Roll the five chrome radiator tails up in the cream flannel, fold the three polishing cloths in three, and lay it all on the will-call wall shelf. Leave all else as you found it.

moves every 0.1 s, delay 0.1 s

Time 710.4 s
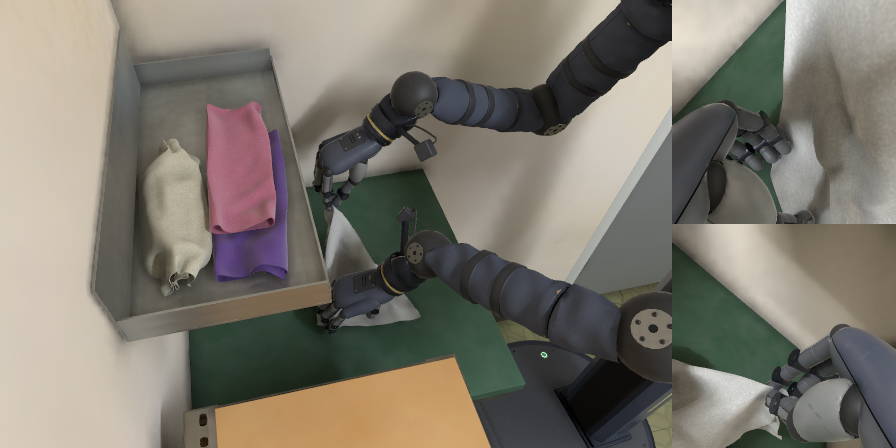C550 R500664401485599495406484469000t521549621i525560627m505548623r488548622l472550609e598648442 L507701366496600500600504503052t515487624i521420625m504420625r488419622l472417610e586623313

L501504499
L501505499t501500500
hold
hold
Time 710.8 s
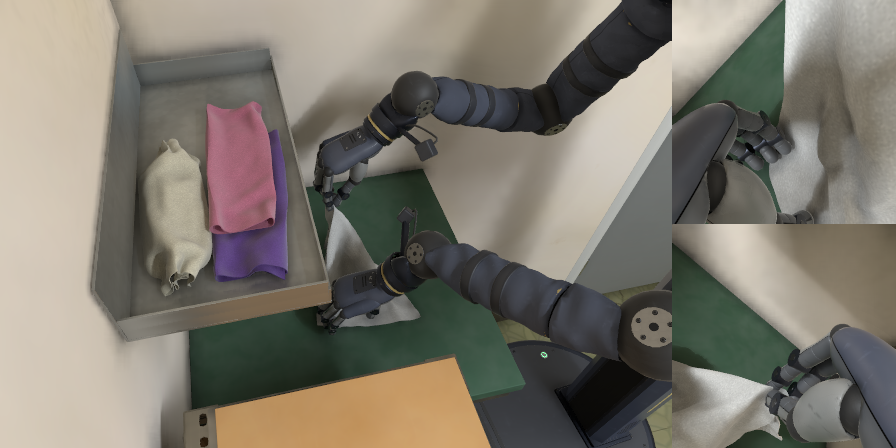C550 R500664401485599495406484469000t521549621i525560627m505548623r488548622l472550609e598648442 L507701366496600500600504502052t514486624i521420625m504420625r488419622l472417610e586623314

L500504499i500500501
Lt502500500
hold
Rt498524486
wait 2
Li501500499
Lt501497500i500502499m500501500r500506500l500506500
L501504499t501491500i500505500m500502500
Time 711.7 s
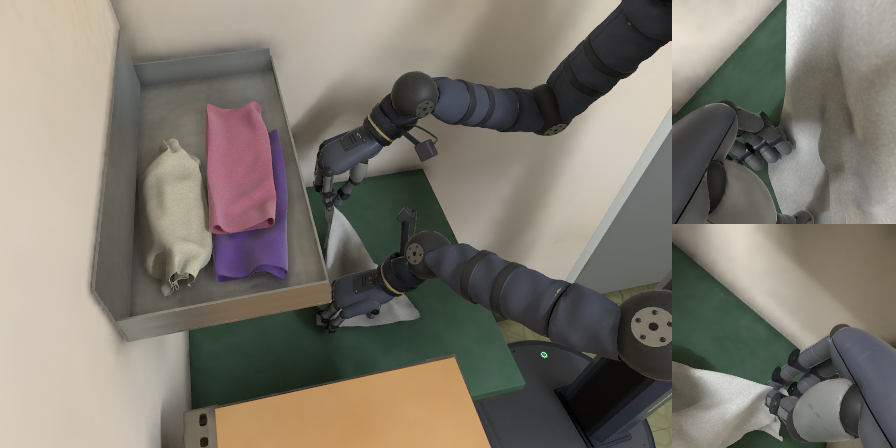C550 R500664401485599495406484469000t521549621i525560627m505548623r488548622l472550609e598648442 L507701366496600500600504502052t514487624i521420625m504420625r488419622l472417610e586623314

Lt502485499i500508500m500504500
Lt502484498i500508499m500504499r500503500l500502500
Lt502480496i500510498m500506499r500503500l500503500
Lt501488498m500506499r500505500l500505500
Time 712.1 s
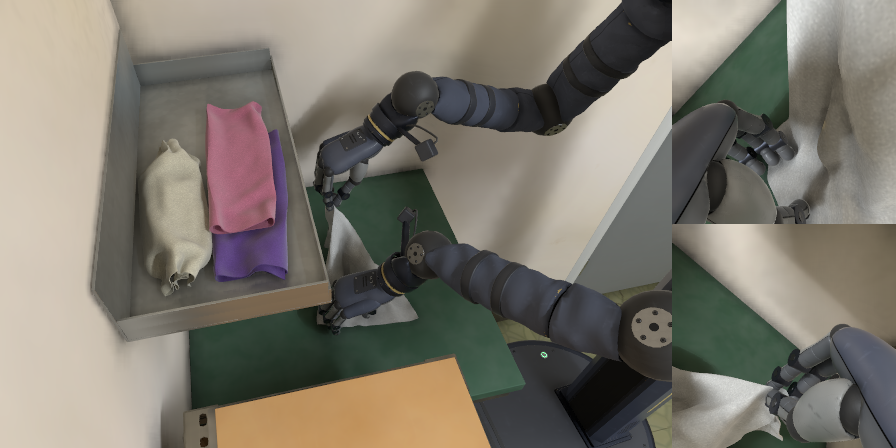C550 R500664401485599495406484469000t521549621i525560627m505548623r488548622l472550609e598648442 L507702366496600500600504502035t515475623i521428625m504423625r488426622l472423610e586624313

L501503499t500497500i500504500m500505500r500505500l500505500
L502503499t500504502i500501501r500505500l500505500
L502504498t499505502i500499501r500504500l500504500
Lm500502501r500504500l500504500
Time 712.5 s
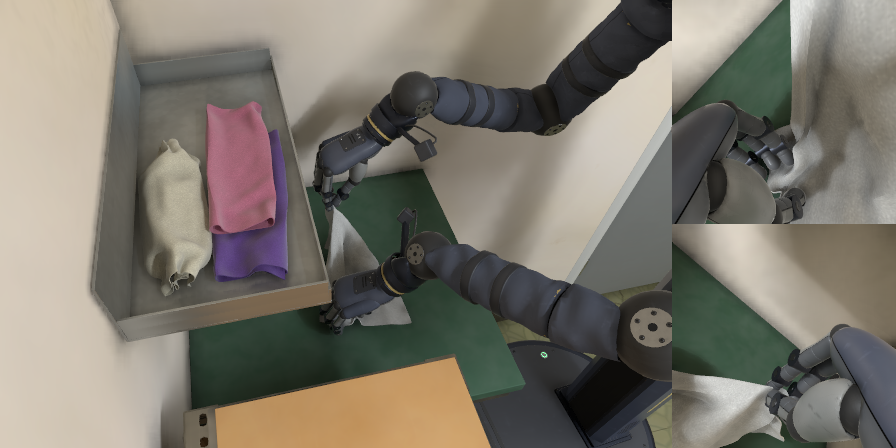C550 R500664401485599495406484469000t521549621i525560627m505548623r488548622l472550609e598648442 L507702366496600500600504502024t516469623i521432625m504428624r488432622l472430610e586624313

L502504499t499505501r500501500l500501500
Lt499508501i500497500m500500501r500497500l500497500
Lt499510501i500495500m500499500r500493500l501493500
Lt500510501m500498500r500493500l501493500
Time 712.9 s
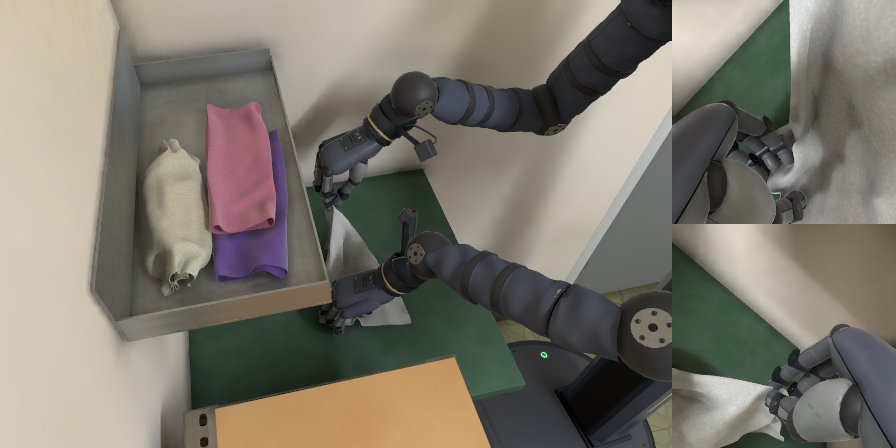C550 R500664401485599495406484469000t521549621i525560627m505548623r488548622l472550609e598648442 L507702366496600500600504502027t515471623i521431625m504428625r488432622l472430610e586624313

Lt500510502i500496501
L502504498t500511502i500496501m500498501
Lt500507502i500500501m500501501r500501500l500501500
L503505498t500507502
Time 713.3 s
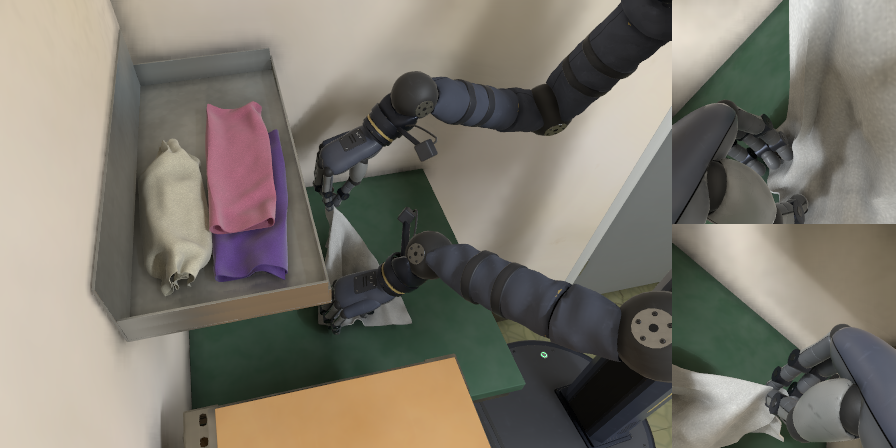C550 R500664401485599495406484469000t521549621i525560627m505548623r488548622l472550609e598648442 L507702366496600500600504502033t515474623i521427625m504427625r488426622l473424610e586624313

Lt500501501r500506500l500506500
L503505498t500492499i500505499m500503499r500506500
L504505498t501483495i499510497m500506498l500505499
L503504498t502478493i499513497m500508498r500503500
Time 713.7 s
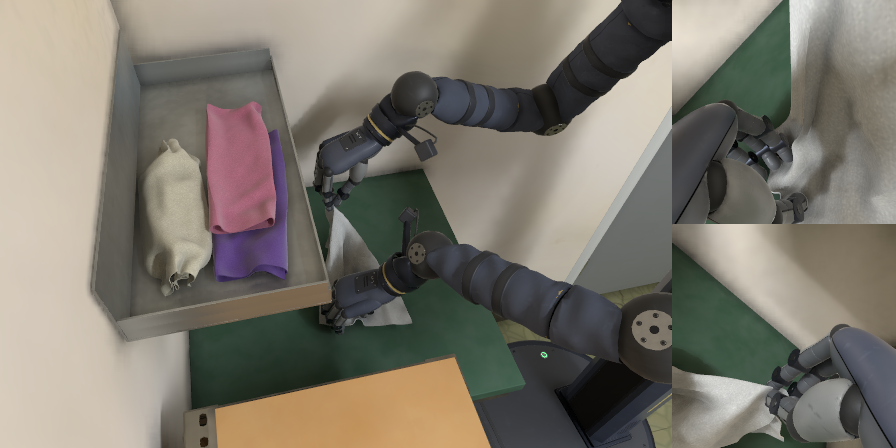C550 R500664401485599495406484469000t521549621i525560627m505548623r488548622l472550609e598648442 L507702366496600500600504502027t515471624i521430625m504428625r488432622l473430610e587624313

Lt503476490i499514496m500509498l500502500
L502503499t502486494i500510498m500507499r500503500l500502500
Lt500494498i500507499r500504500l500504500
Lt500498500i500505499
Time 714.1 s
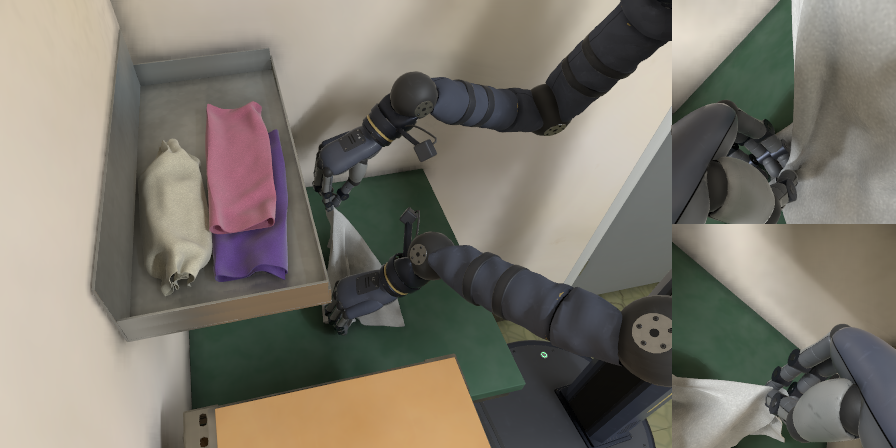C550 R500664401485599495406484469000t521549621i525560627m505548623r488548622l472550609e598648442 L508702366496600500600504503000t517453618i521439623m504436623r488435622l473433609e587624312

Lt499501502i500503500m500502501r500503500l500504500
Lt499505503i500502500m500501501r500503500
Lt499507503i500501501l500503500
Lr500503500
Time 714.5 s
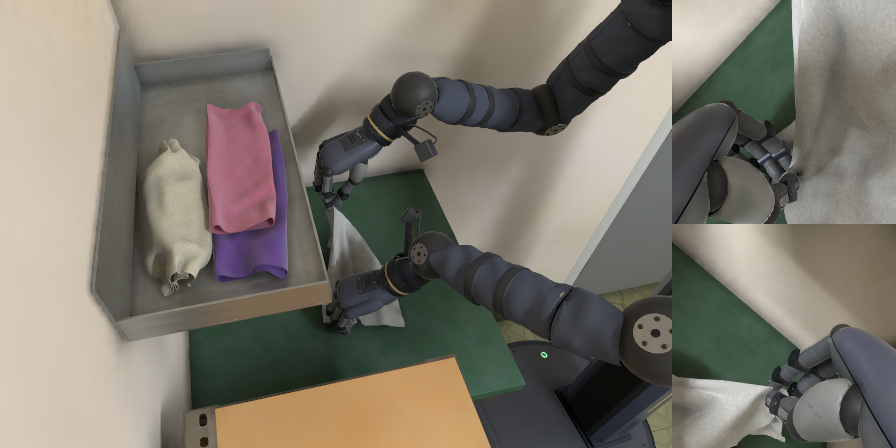C550 R500664401485599495406484469000t521549621i525560627m505548623r488548622l472550609e598648442 L508702366496600500600504503003t516456621i521440624m504437624r488439622l473437609e587624312

Lt499505502i500499501l500502500
Lt499504502m500500501
Lt500504502
Lr500501500l500501500
hold
Lt500496499i500502500m500502500l500501500
L501503499t501489496i500506498m500504499r500501500l500501500
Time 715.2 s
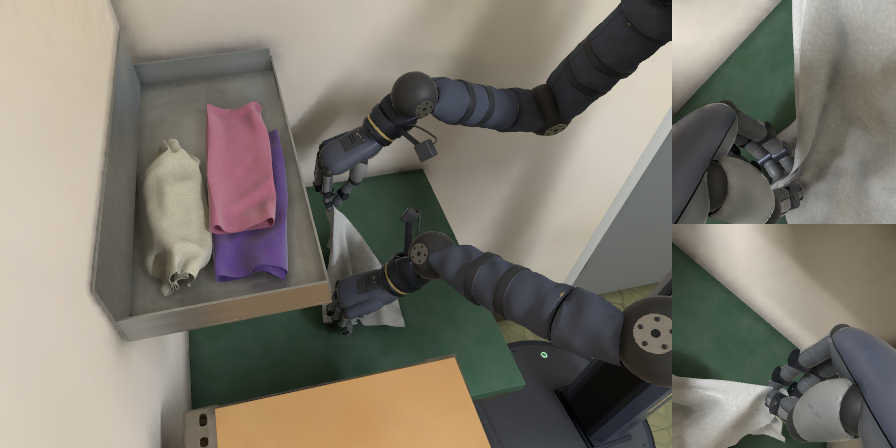C550 R500664401485599495406484469000t521549621i525560627m505548623r488548622l472550609e598648442 L508702366496600500600504503009t515463624i521439625m504438625r488442622l472440609e587624312

Lt502484493i500509497m500506498
Lt501488495l500501500
Lt502480491i499511496m500507498
Lt503476488i499514495m500508498
Lt503475487i499515494m500508497r500501500
Li499516494l500501500
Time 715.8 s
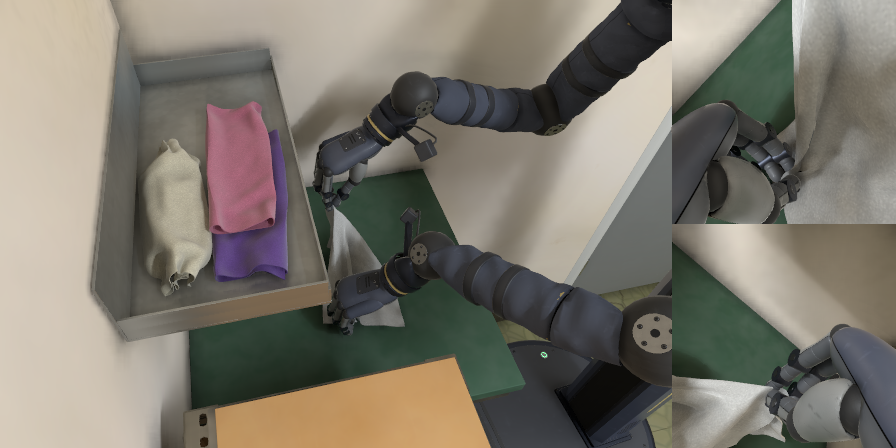C550 R500664401485599495406484469000t521549621i525560627m505548623r488548622l472550609e598648442 L508702366496600500600504503000t516456622i521441624m504440625r488443622l472442609e587624312

Lt503475487m501509497r500502500l500502500
hold
Lt503475486i499517493
Lt503474486m500509496
L500500500500500500500
L500500499r500501500
L501499497i499518493
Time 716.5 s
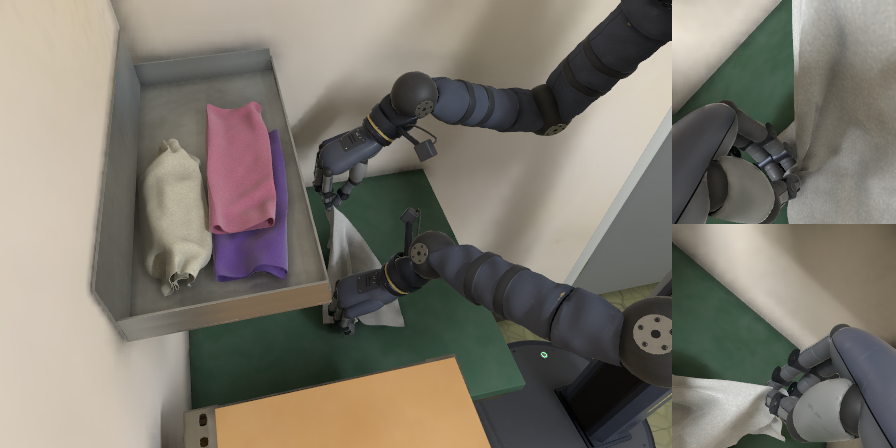C550 R500664401485599495406484469000t521549621i525560627m505548623r488548622l472550609e598648442 L508701366496600500600504503000t516456622i521441625m504441625r488445622l472444609e587624312

L503496495l500501500
L502493493499500500500
L502490492499500501500
L502487492500500502500
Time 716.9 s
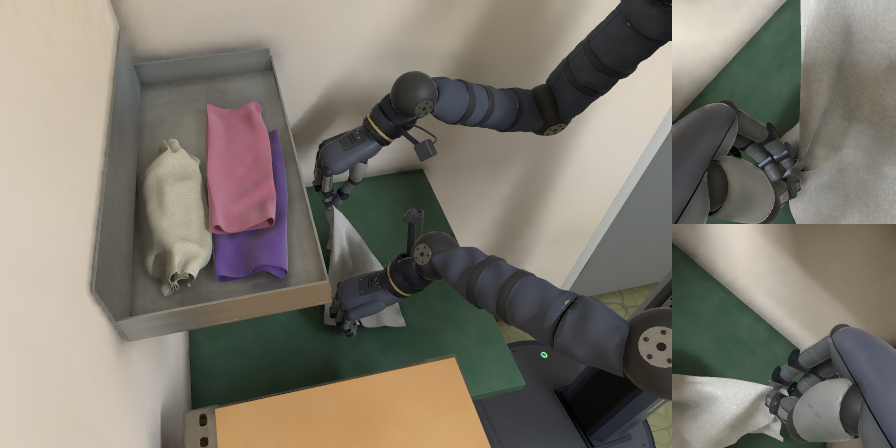C550 R500664401485599495406484469000t521549621i525560627m505548623r488548622l472550609e598648442 L509699364495600500600505502000t517456622i522441625m504441625r488446622l472444609e587624309

L502486490
L502484490500500501500
L503484491500501502500
L503484490
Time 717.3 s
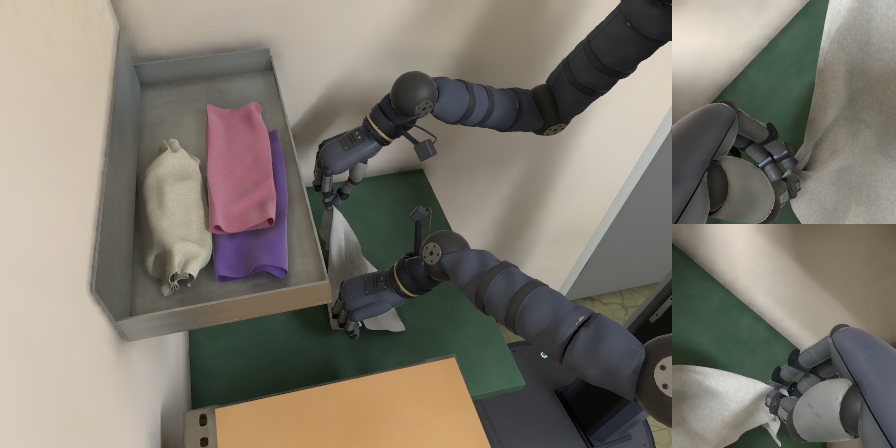C550 R500664401485599495406484469000t521549621i525560627m505548623r488548622l472550609e598648442 L509693359493600500600507502000t517456622i522441625m504441625r488446622l472444609e587624301

L502483490500500501500m501509497
L502483491500500502500e498493484
L502483492500500502500
L502482493t503473486m500509496r500501500
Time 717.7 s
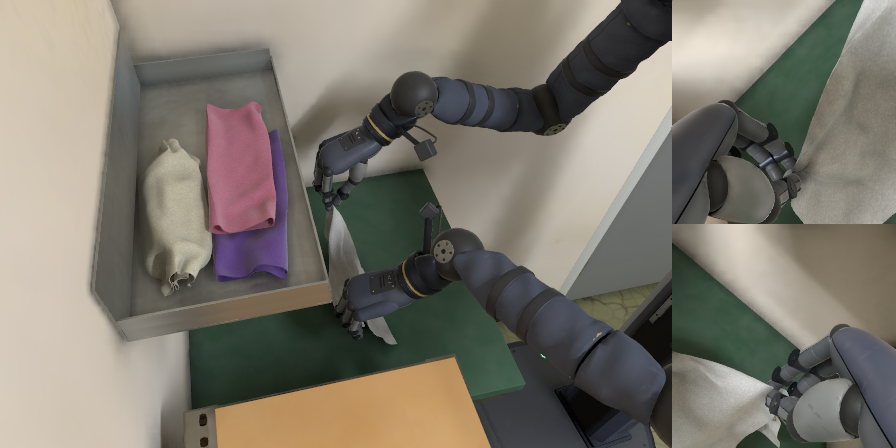C550 R500664401485599495406484469000t521549621i525560627m505548623r488548622l472550609e598648442 L510685355490599500599510502000t517456622i522441625m505442625r488446622l472444609e587622293

L502482494500500501500
L502482495500500502500i497518493
L501481495t503473485i497519492m500510496l500501500
L501481496500500501500
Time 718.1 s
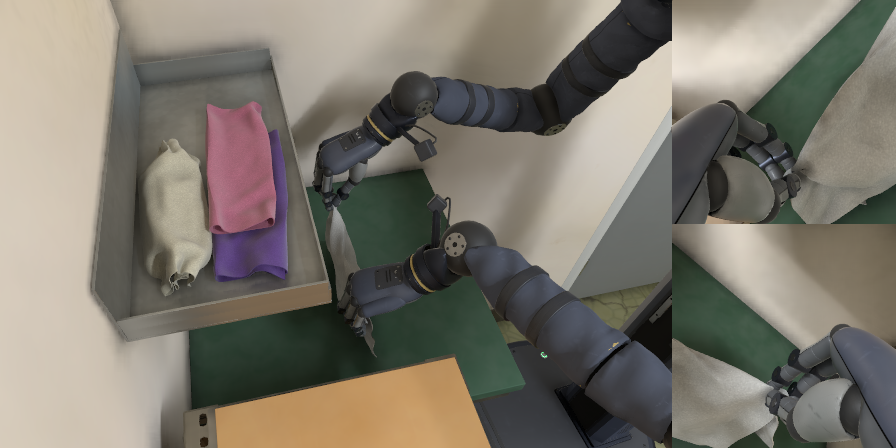C550 R500664401485599495406484469000t521549621i525560627m505548623r488548622l472550609e598648442 L511676352487599500599513502000t516455622i519441625m504442625r488447622l472445609e587619286

L501482497500500501500t504473485
L501483498500500501500i501520492
L500485499500500501500r500501500e497493495
L500487499500500501500e496493496
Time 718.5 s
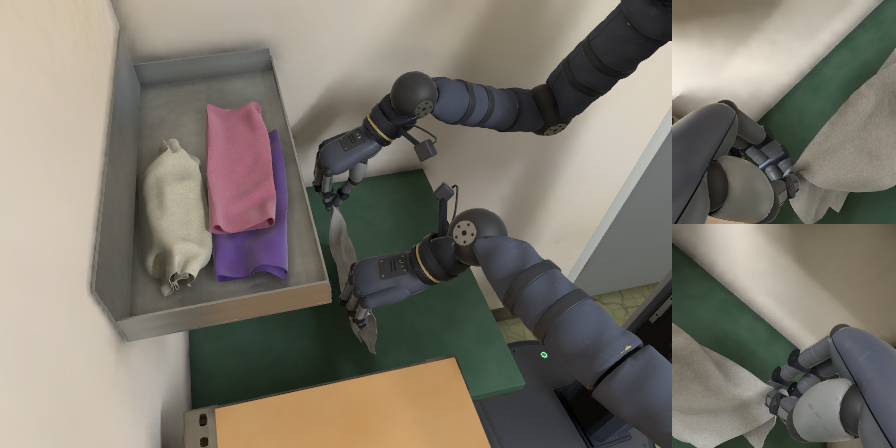C550 R500664401485599495406484469000t521549621i525560627m505548623r488548622l472550609e598648442 L511669351486599500599514502000t515455622i518441625m504443625r488447622l472445609e587618284

L501489499
L501492499500500501500
L500495499
hold
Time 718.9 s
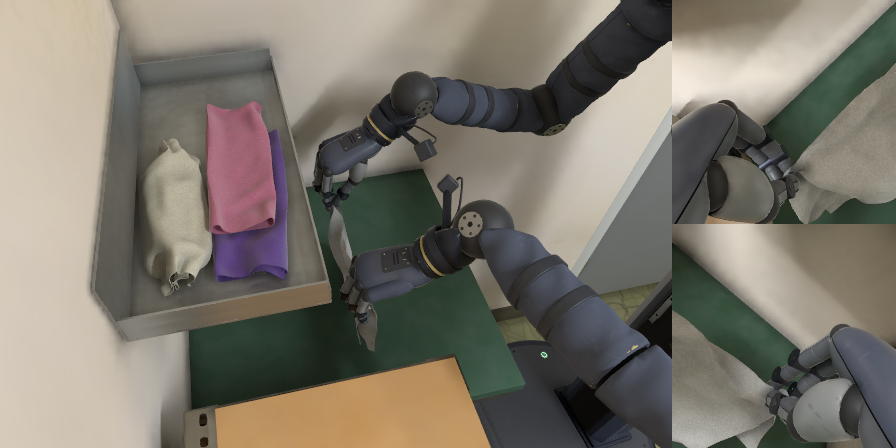C550 R500664401485599495406484469000t521549621i525560627m505548623r488548622l472550609e598648442 L511665351484599500599516502000t515455622i518441625m504443625r488448622l472445609e586616282

hold
hold
hold
hold
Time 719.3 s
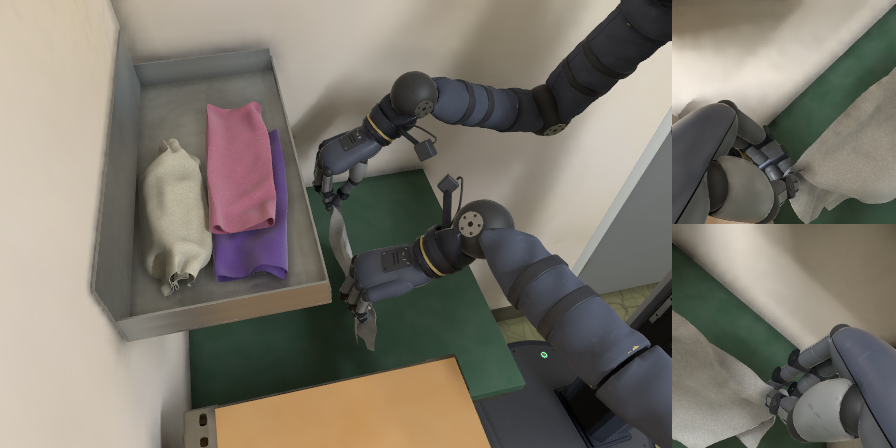C550 R500664401485599495406484469000t521549621i525560627m505548623r488548622l472550609e598648442 L511665351484599500599516502000t515455622i518441625m504443625r488448622l472445609e586616282

hold
hold
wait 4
R503499500 L502499501
R505499501 L503499502
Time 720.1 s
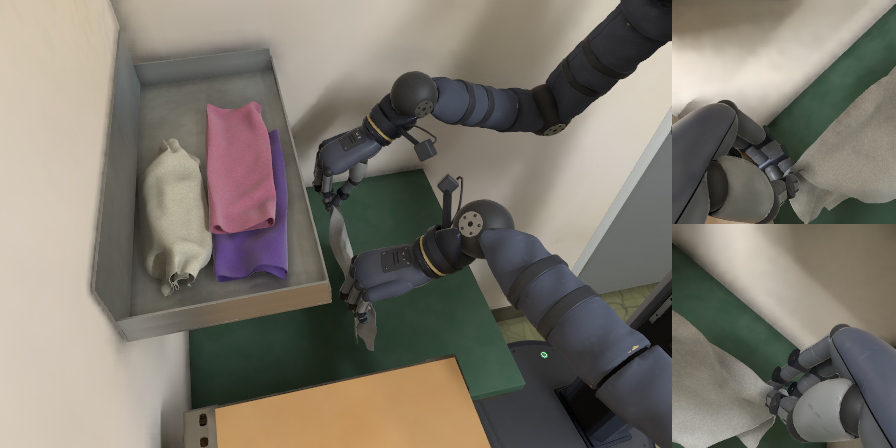C550 R500664401485599495406484469000t521549621i525560627m505548623r488548622l472550609e598648442 L511665351484599500599516502000t515455622i518441625m504443625r488448622l472445609e586616282

R506500502 L505500502
R507499502 L506499502
R508499501 L506499502
R510499501 L507499503500501500500
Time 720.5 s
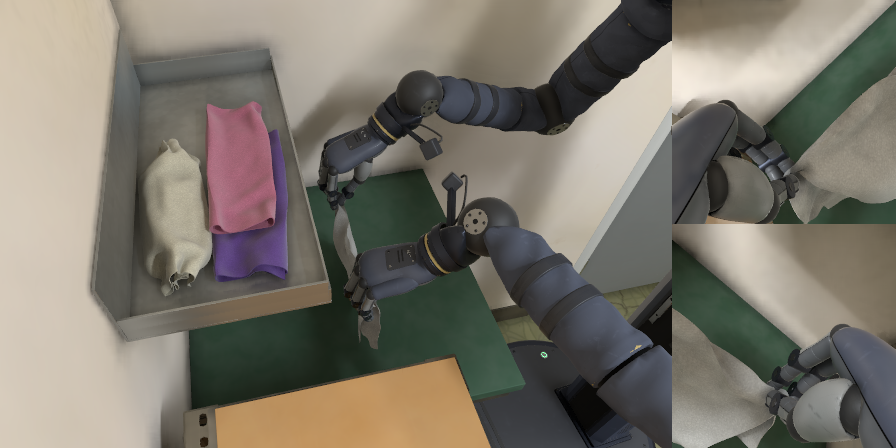C550 R502664401485599495406484469000t521549621i525560627m505548623r488548622l472550609e600648443 L513664352484599500599516502000t515455622i518441625m504443625r488448622l472445609e586616282

R511500502 L509499503
R512499503 L509499503500501499500
R513499503501500499500 L510500504
R514500504 L511500504
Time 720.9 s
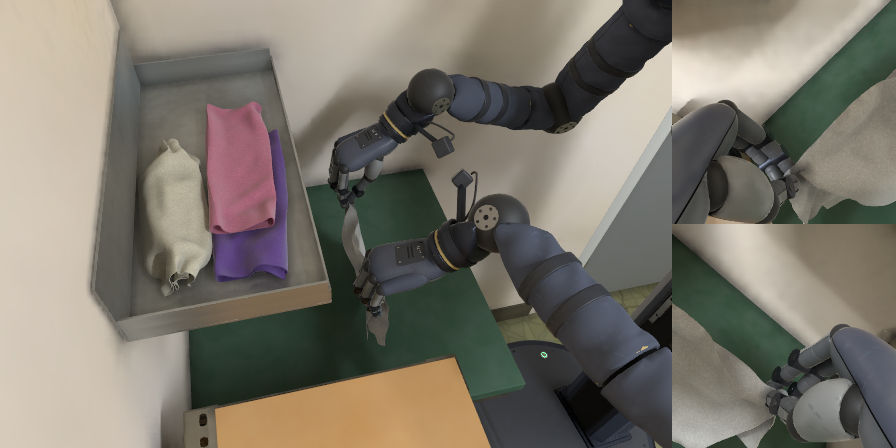C550 R507663402485599495406484469000t521549621i525560627m505548623r488548622l472550609e604648444 L517664353484599500599516501000t515455622i518441625m504443625r488448622l472445609e587617281

R515501504500500499500 L512500504500501499500
R516501504500500499500 L513501504e500499499
R517501505501500498500 L513502504500501499500e501500499
R518501505 L513501504500501499500
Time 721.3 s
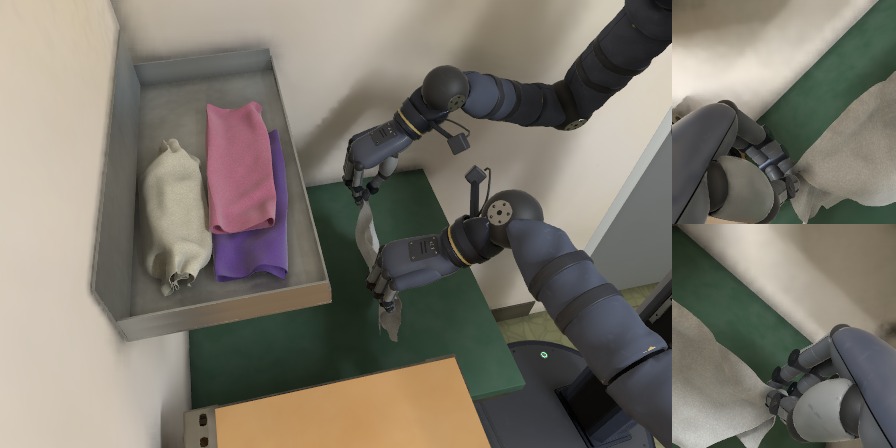C550 R513664404486599495406485469000t521549621i525560627m505548623r488548622l472550609e610648446 L522664355486599500599514500000t515455622i518441625m504443625r488448622l472445609e588618281

R518501504500500499500 L514501505500501498500
R517501505500500499500 L514502505
R517501505500500498500 L514502504499501498500
R517502505 L514502504
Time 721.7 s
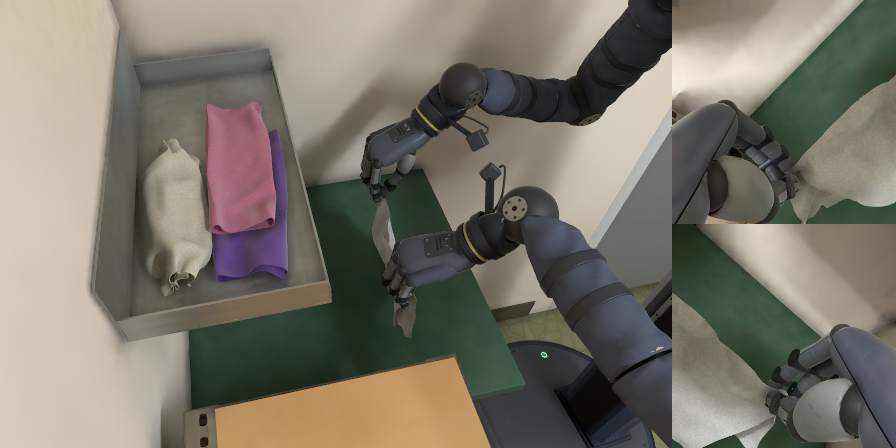C550 R521664406488599496406487469000t521549621i525560627m505548623r488548622l472550609e617647449 L528665357487599500599513499000t515455622i518441625m504443625r488448622l472445609e589619281

R516503504501500499500 L512502504500501499500
R513505504501500499500 L509504504
R506509502 L504509502
R500514501 L499513501500500499500
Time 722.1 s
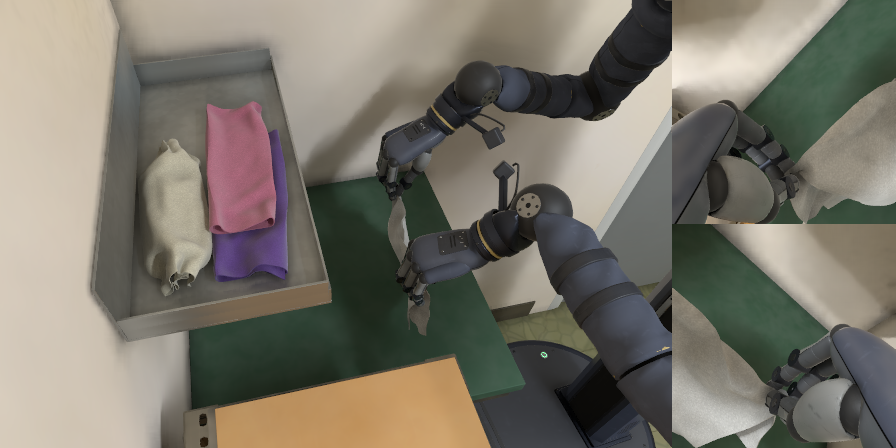C550 R529666409490599497406489469000t521549621i525560627m505548623r488548622l472550609e624646451 L534667359489599500599511497000t515455622i518441625m504443625r488448622l472445609e591621281

R496516500 L495514500e499501502
R493517500 L492515500e499500502
R491515500 L490514499
R490514499 L489513498
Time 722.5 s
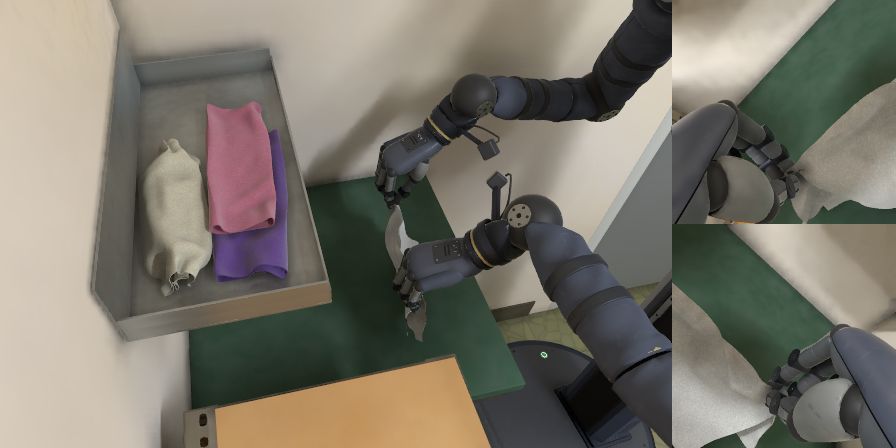C550 R527672409490599497406489469000t521549621i525560627m505548623r488548622l472550609e625647450 L532672359490599500599510497000t515455622i518441625m504443625r488448622l472445609e591622282

R488513498 L488513498
R487512498 L487513499
R487512498 L487512499500499501500
R487513499500501501500 L487512498
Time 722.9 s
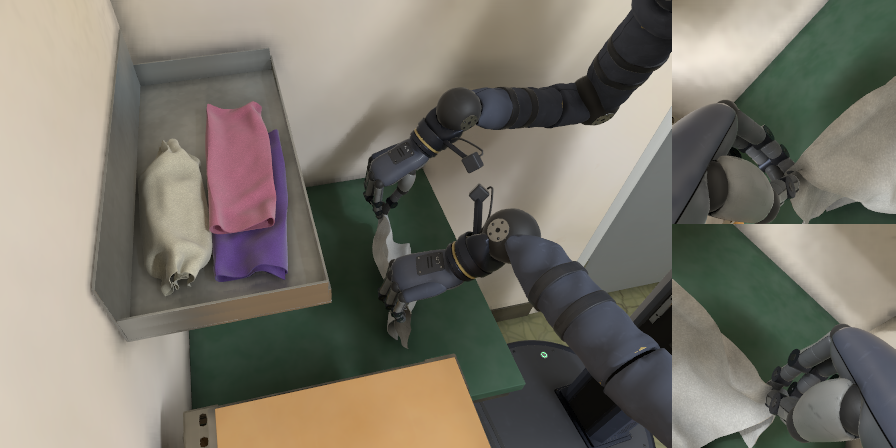C550 R522678408490599497406490469000t521549621i525560627m505548623r488548622l472550609e621648449 L526678358490600500599510497000t515455622i518441625m504443625r488448622l472445609e591623285

R487512499 L487512498
R488512498 L487512498
R488513498 L487512498501500501500
R487512498 L487512498
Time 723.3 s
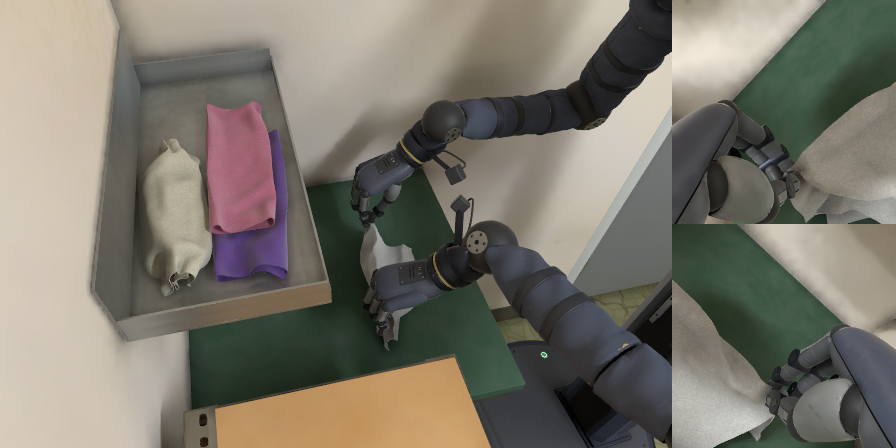C550 R516684407489599497405489470000t521549621i525560627m505548623r488548622l472550609e617649446 L520684358489599499599511498000t515455622i518441625m504443625r488448622l472445609e590624288

R487512498499501501500 L487512499500499501500e496499509
R487512498 L487512499
R487512498 L487512498
R487511498 L488511498
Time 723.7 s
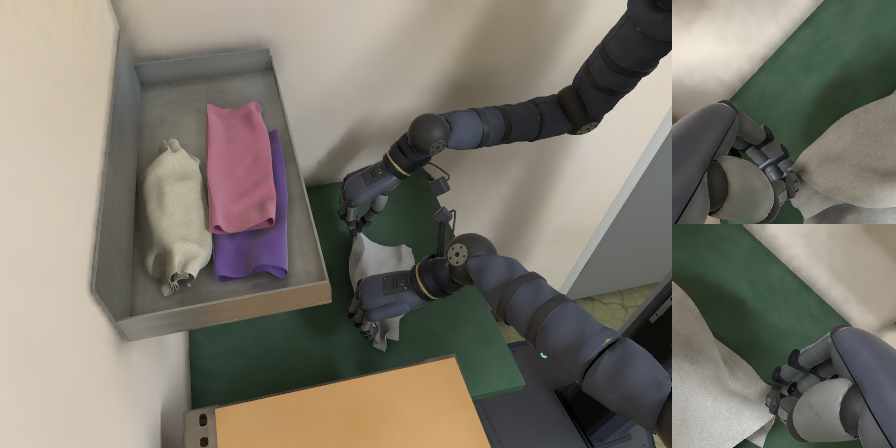C550 R510690406489599496405488470000t521549621i525560627m505548623r488548622l472550609e613649444 L514689357488599500599512499000t515455622i518441625m504443625r488448622l472445609e589624292

R488509498 L488510497500500501500
R488508498 L488508498
R489507498500500501500 L489507498
R490506499 L490506498500500501500
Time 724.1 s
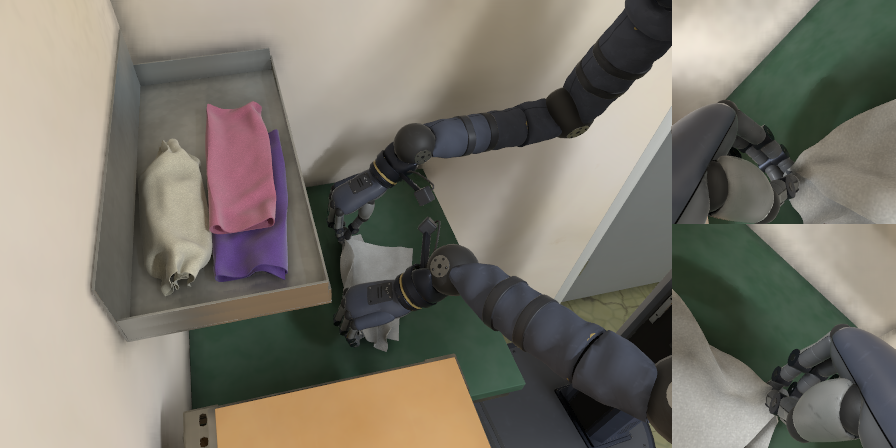C550 R504694406488599496405488470000t521549621i525560627m505548623r488548622l472550609e608650442 L509694356488599500599512499000t515455622i518441625m504443625r488448622l472445609e588624296

R491505499500500501500 L491505498
R492505499 L492505498
R493505498 L492504499
R494504499 L493503499
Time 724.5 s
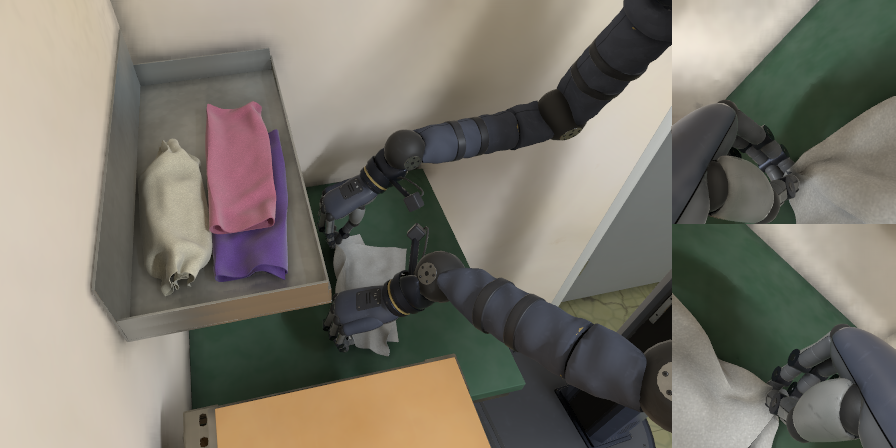C550 R500697405487599496405487470000t521549621i525560627m505548623r488548622l472550609e604649440 L505697355487599500599513499000t515455622i518441625m504443625r488448622l472445609e587624299

R495503499500500501500 L495503499500500501500
R496502499 L496502500
L498501500
hold
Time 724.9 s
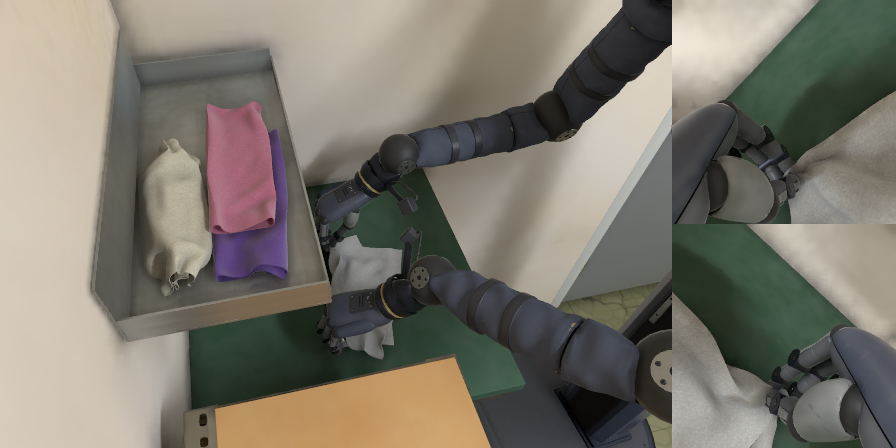C550 R498698405487599496406486470000t521549621i525560627m505548623r488548622l472550609e602649439 L502698355487599500599513498000t515455622i518441625m504443625r488448622l472445609e587624302

R500500500
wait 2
Li502520492
Lt503481491i502515495m500506497r500498500l500498500
L500499500t501498498i502506498m500501499r500494500l500495500
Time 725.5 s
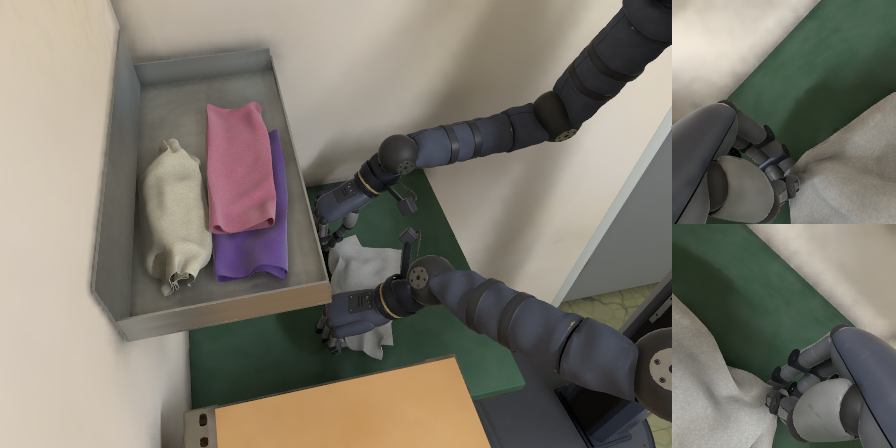C550 R497698405487599496406486470000t521549621i525560627m505548623r488548622l472550609e602649439 L502698355486599500599514499000t516456622i520441625m504443625r488448622l472445609e587624302

L501498500501500500500t499510502i500500499m500497500r500492499l500493500
Lt499515502i500494500m500492500r500490500l500492500
L501498500i500495500m500495500r500495500
Lt500513501i500491501m500491501r500491500l500491500
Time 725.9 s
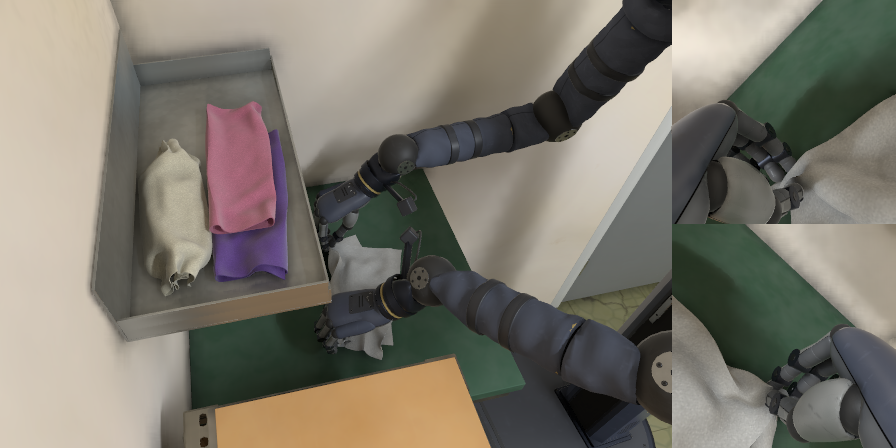C550 R497698405487599496406486470000t521549621i525560627m505548623r488548622l472550609e602649439 L502698355486599500599514499014t515466624i521438625m504438625r488438622l472437609e587624301

L501497500t500504500i500497500m500497500r500496500l500495500
L503494499500499501500t500506500i500493500m500493500r500492500l500492500
L505490497500499502500t500502500i500497500m500498500r500497500l500497500
L507489493500499503500t500507500i500493500m500493500r500493500l500493500e501499484
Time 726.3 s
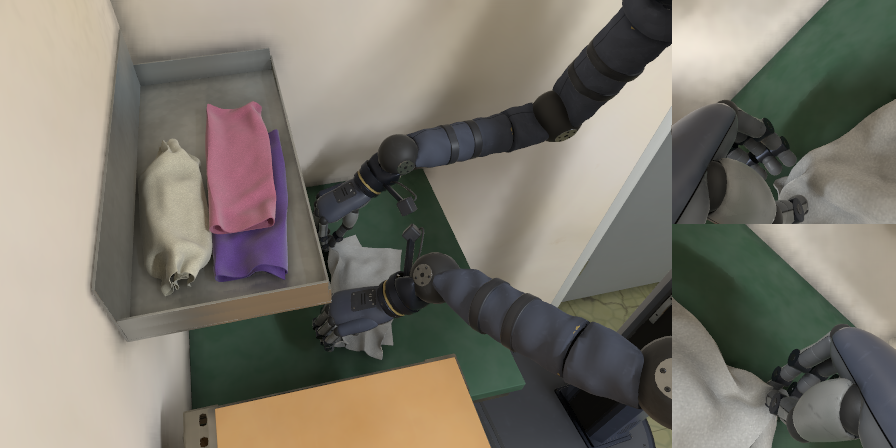C550 R497698405487599496406486470000t521549621i525560627m505548623r488548622l472550609e602649439 L503696355485599500599515500029t515475624i521432625m504431625r488431622l472429609e587624300

L508490491500499503500
L510494489500498502500
L511498487500498502500
L510502488500498503500
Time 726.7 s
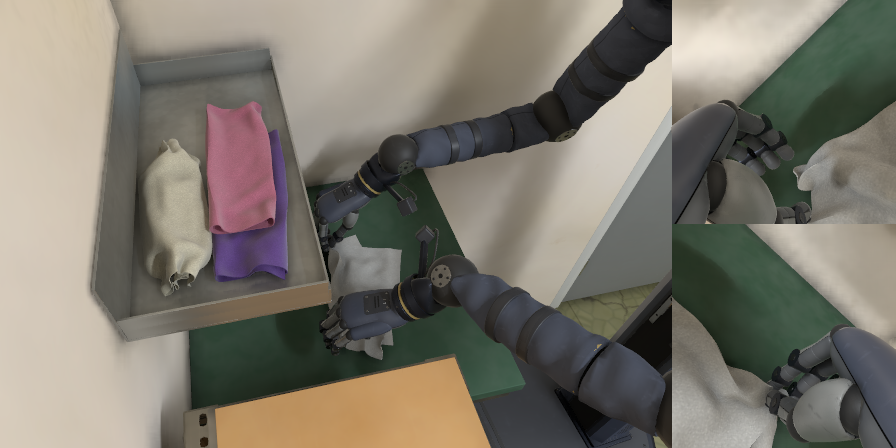C550 R497698405487599496406486470000t521549621i525560627m505548623r488548622l472550609e602649439 L507692351481598500598519502040t515480624i521426625m504426625r488426622l472424609e589624292

L509505490500498503500
L508505492
L505503494
L503502497
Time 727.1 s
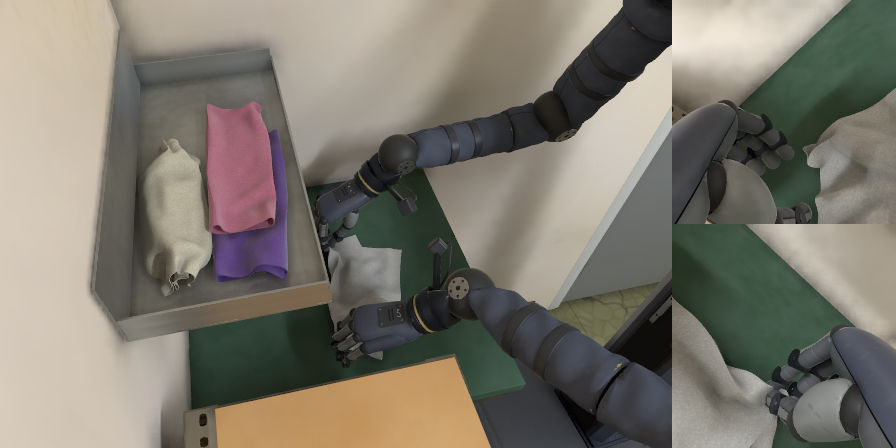C550 R498698405487599496406486470000t521549621i525560627m505548623r488548622l472550609e602649439 L510693346478598500597522504040t515481624i521426625m504425625r488425622l472424609e593627287

L501501500500500501500
hold
hold
L500502500
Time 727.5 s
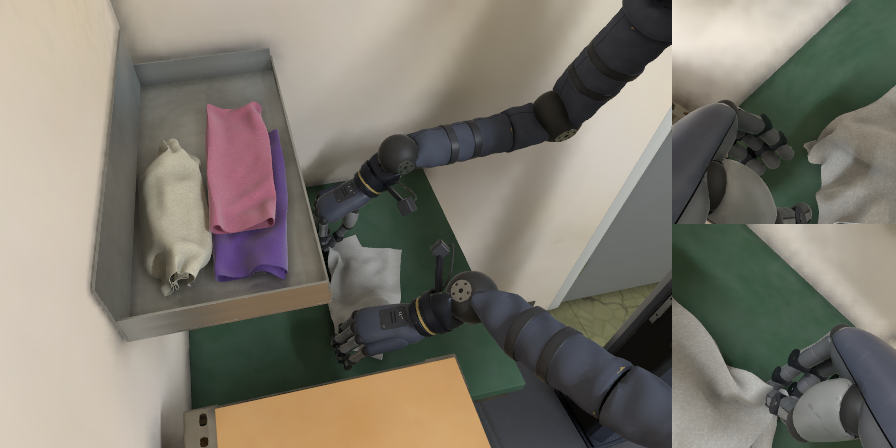C550 R497698405487599496406486470000t521549621i525560627m505548623r488548622l472550609e602649439 L510694346477597500597523504040t515481624i521426625m504425625r488425622l472424609e594627287

L500504500
L499506501
L499508501499500499500
L499508501
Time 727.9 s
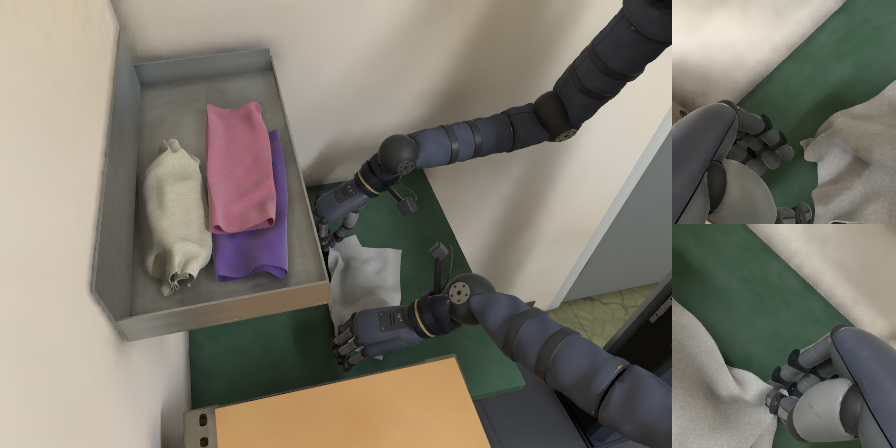C550 R497698405487599496406486470000t521549621i525560627m505548623r488548622l472550609e602649439 L510696346477597499597523504040t515481624i521426625m504425625r488425622l472424609e594628288

L499508501
L499506501
L500505500
hold
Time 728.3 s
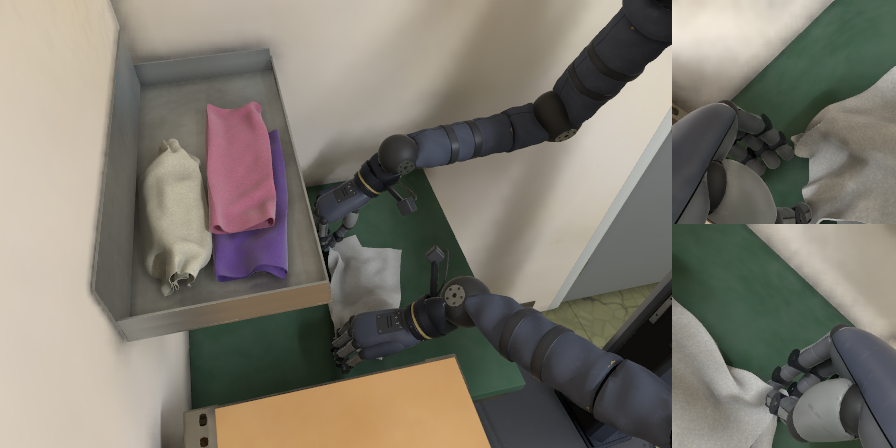C550 R497698405487599496406486470000t521549621i525560627m505548623r488548622l472550609e602649439 L510699347478598499597522504040t515481624i521426625m504425625r488425622l472424609e594629290

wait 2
L500500500
L500501500
L500502500
L499502500
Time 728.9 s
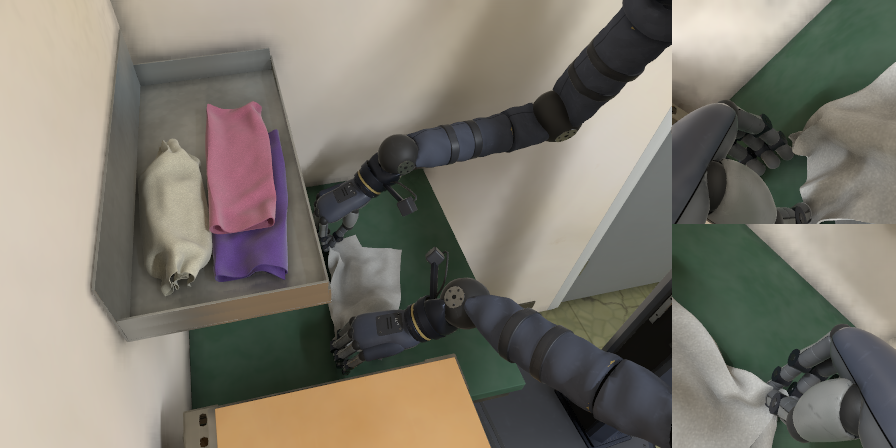C550 R498698405487599496406486470000t521549621i525560627m505548623r488548622l472550609e602649439 L510700346478598499597522504040t515481624i521426625m504425625r488425622l472424609e594629291

L499502500
hold
L500503499
hold
L500502499t501500500
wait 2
L502502499
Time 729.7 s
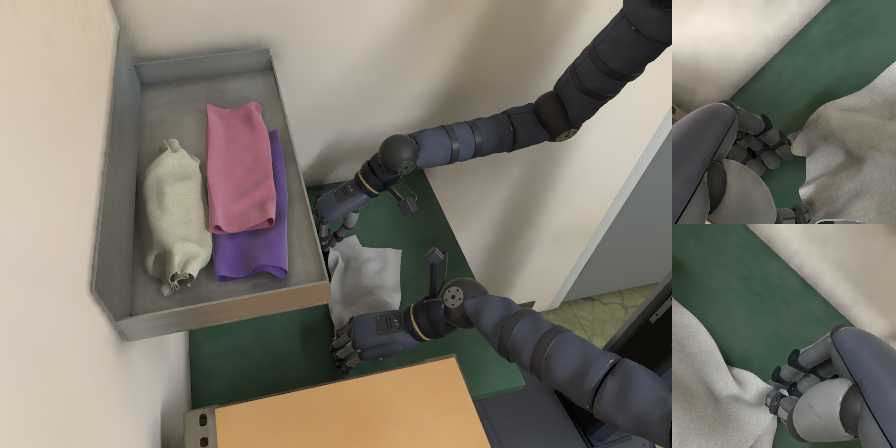C550 R498698405487599496406486470000t521549621i525560627m505548623r488548622l472550609e602649439 L510700347478598499598522504040t514481624i521426625m504425625r488425622l472424609e594629291

L504502500
L506502500t501501501
L508502501
L510502501t501504501
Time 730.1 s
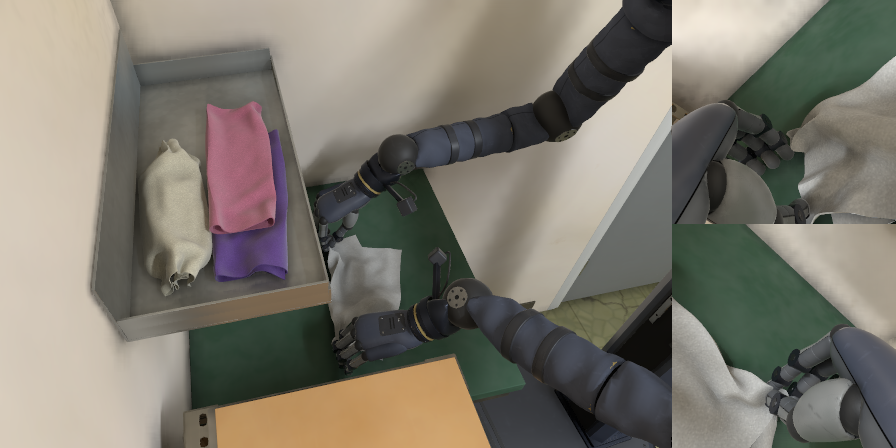C550 R497698405487599496406486470000t521549621i525560627m505548623r488548622l472550609e602649439 L511700347478598499597522504036t515477624i521426625m504425625r488425622l472424609e595630290

L511502502t501507501
L512502502t501508501
L514502501t501509501
L514502501501499500500t500509501
